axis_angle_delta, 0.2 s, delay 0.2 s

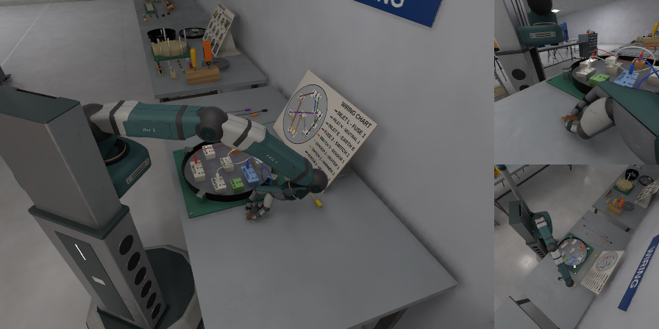R 138 -453 12, -62 34 -71, 48 88 0, 3, tips 17 34 123, 16 59 124, 6 43 73. Base. Camera -466 -662 766, 72 27 -65, 35 -94 0

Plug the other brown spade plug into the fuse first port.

position: 0.0 0.1 -0.4; rotation: -0.10 -0.16 0.98 0.1; gripper: 1.2; thumb: -0.3 -0.4 0.1; index: -0.2 0.5 0.1; middle: 0.0 0.0 0.1
base: 0.0 0.0 0.0
